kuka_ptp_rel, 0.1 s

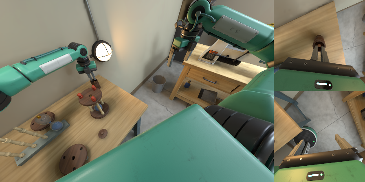R joints 148 83 -126 122 -73 105 -141, 408 -436 280, 0 0 -100, 0 -100 0, 110. L joints 91 12 -95 67 93 -86 49, 701 24 108, 0 0 -100, -10 -100 0, 10. Torso joints 599. Base. Camera 123 -37 564, 56 -29 -78, -46 -89 0

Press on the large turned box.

R: PTP_REL {A1 0.45, A2 0.07, A3 -0.66, A4 0.12, A5 -0.12, A6 -0.19, A7 -0.03}
L: PTP_REL {A1 1.40, A2 0.27, A3 -0.48, A4 0.74, A5 1.27, A6 -0.34, A7 0.38}
L: GRIP(30.4)
SET_torso({t1 1.5})
